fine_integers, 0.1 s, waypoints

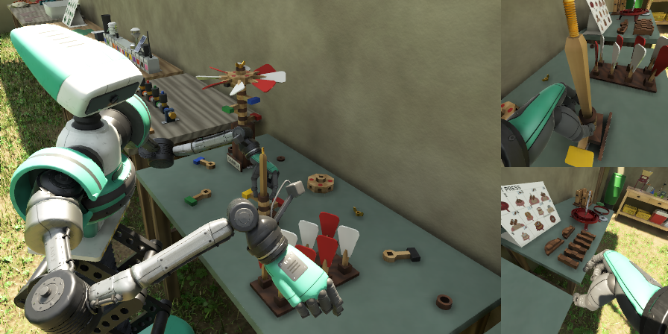R 608 -417 1044, 32 26 -91, 64 -77 0, 32, tips 15 14 124, 16 79 126, 6 43 74, -10 40 66, -21 39 60. L 492 222 860, -13 -48 -87, -97 25 0, 23, tips 14 -20 124, 15 -71 125, 6 -45 63, -10 -43 56, -22 -41 51. Base. Camera 518 -984 1629, -5 88 -48, 100 4 -3
60764,-41668,104424,-27662,-9959,-5992,3199,1467,1428,12419,1556,7933,12588,638,4321,7376,-1005,3988,6594,-2106,3933,5951,49219,22167,85999,16507,-21319,4319,2331,1421,-1970,12424,1471,-7090,12546,638,-4510,6253,-1014,-4259,5585,-2183,-4140,5081,0,0,0

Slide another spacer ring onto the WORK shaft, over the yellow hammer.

60775,-41663,104482,-27619,-9988,-6091,3289,1454,1435,12420,1559,7992,12587,639,4358,7347,-1012,3978,6582,-2071,3937,5964,49653,24878,87547,16611,-21229,4380,3055,1420,-1466,12425,1472,-7842,12543,638,-4410,6653,-1014,-4059,5785,-2133,-3990,5281,1,-52,-11
